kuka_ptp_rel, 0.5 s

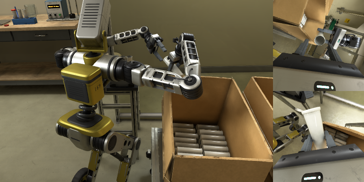R joints 91 102 -64 126 119 -90 -29, 298 -340 941, 22 36 -91, 85 -53 0, 41. L joints 89 -7 -74 64 134 -64 32, 354 -253 990, -48 -77 -43, -23 -36 90, 65. Torso joints 257. Base. Camera -796 -694 1483, 75 41 -51, 46 -89 -4

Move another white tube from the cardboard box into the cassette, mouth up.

R: GRIP(28.2)
L: PTP_REL {A1 -0.07, A2 -0.31, A3 -0.14, A4 0.28, A5 -0.24, A6 0.52, A7 0.28}
L: GRIP(59.3)
